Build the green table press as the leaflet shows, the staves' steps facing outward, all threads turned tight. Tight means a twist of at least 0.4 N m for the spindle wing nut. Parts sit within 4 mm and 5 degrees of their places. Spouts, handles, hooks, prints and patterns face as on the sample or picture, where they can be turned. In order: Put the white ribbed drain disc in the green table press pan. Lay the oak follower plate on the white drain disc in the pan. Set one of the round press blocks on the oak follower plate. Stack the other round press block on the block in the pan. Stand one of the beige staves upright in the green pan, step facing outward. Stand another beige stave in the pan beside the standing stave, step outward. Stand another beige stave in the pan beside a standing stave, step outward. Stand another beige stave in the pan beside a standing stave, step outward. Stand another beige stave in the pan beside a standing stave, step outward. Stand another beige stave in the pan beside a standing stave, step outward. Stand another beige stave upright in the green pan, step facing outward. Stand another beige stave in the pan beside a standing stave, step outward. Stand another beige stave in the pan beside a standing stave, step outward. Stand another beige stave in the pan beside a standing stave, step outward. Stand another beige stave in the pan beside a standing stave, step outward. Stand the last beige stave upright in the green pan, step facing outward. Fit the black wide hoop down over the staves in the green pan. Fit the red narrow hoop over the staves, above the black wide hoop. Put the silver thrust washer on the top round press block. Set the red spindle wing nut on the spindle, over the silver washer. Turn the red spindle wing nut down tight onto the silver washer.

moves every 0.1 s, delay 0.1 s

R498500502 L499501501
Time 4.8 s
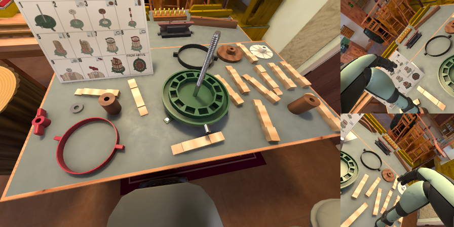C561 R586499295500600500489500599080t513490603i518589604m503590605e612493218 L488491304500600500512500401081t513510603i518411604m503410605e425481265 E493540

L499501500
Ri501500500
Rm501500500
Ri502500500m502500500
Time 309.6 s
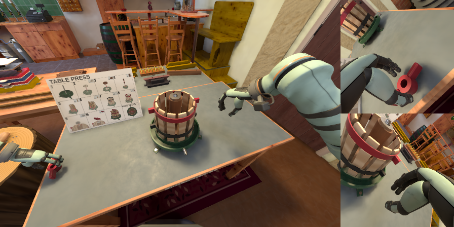C545 R551572326500600500449500586023t512521604i520557605m506557605e613568273 L375619295500600500403500474049t512491605i520429606m505430606e365533238 E500532

L498510501t500496500i500505500m500505500
L498505500t500496500m500505500
Lt500496500i500505500m500505500
Lt500496500i500505500m501505500
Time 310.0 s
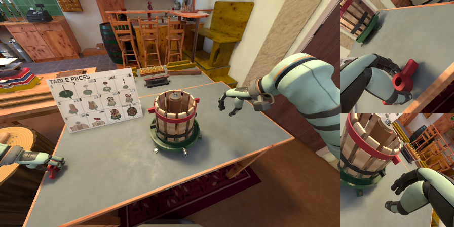C545 R551572326500600500449500586023t512521604i520557605m506557605e613568273 L375623294500600500403500474040t512487605i520434606m505435606e365534239 E500532

Lt500496500i500506500m501505500
Lt500496500i500506500m500503500
Lt500495500i500506500m500500499
Lt500501500i500506500
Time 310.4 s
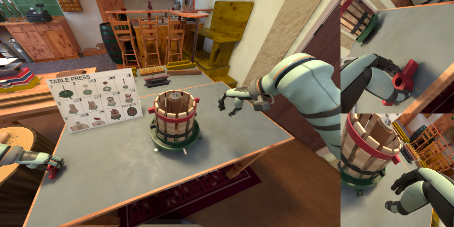C545 R551572326500600500449500586023t512521604i520557605m506557605e613568273 L375623294500600500403500474031t512484605i520440606m505439606e364534239 E500532

Lt501493499i499504499m500505499
Lt501485497i499507498m500509498
Lt501487497i499505498m500507498
Lt501489498m500504499
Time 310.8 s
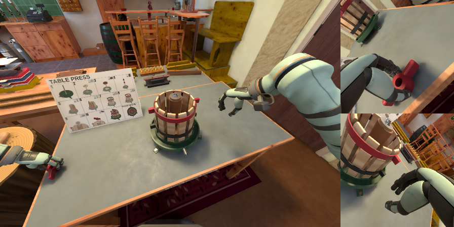C545 R551572326500600500449500586023t512521604i520557605m506557605e613568273 L375623294500600500403500474029t512483605i520442605m506441605e365534239 E500532

Lt501487497i499506498m500505498
Lt502486496i499507498m500506498
Lt502485496
L499498502
L500494502500499499500i499508498m499507498
L502490502t501484496
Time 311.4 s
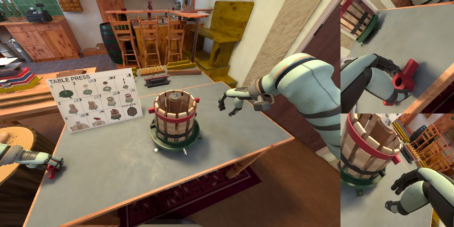C545 R551572326500600500449500586023t512521604i520557605m506557605e613568273 L375622295500600500403500474028t513482604i520442605m506441605e365534239 E500532

L505487504501498498500
L511484508503496495500t501482496i499509498m500508498
L518483512504494493500t502480495i498510498m500509497
L526484516505491491500
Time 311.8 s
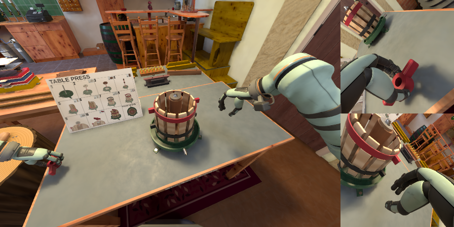C545 R551572326500600500449500586023t512521604i520557605m506557605e613568273 L380616297505600503405506469028t513482604i520442605m505441605e365532237 E500532

L532484519506489489500
L535483521506488489500i499511497
L536482522506486489500
L537481522505485489500
